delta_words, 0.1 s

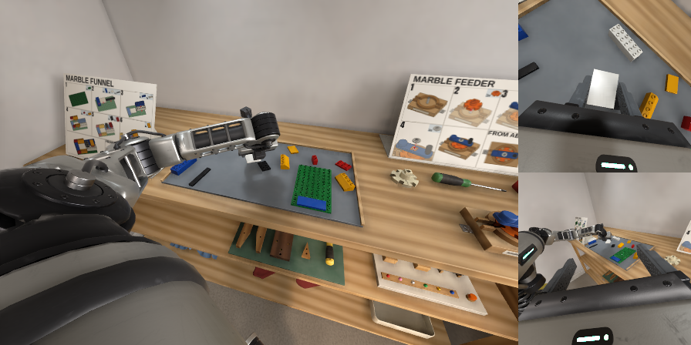R 380 104 15, -60 10 79, 80 -1 60, 110. L -26 367 540, -19 75 63, 96 0 29, 47. Base. Head 43 40. Camera 1237, 0 64 76, 100 0 0

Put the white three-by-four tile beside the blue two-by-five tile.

R right 0 L right 51 near 35 cw 9 close 11 B500500500 E499500
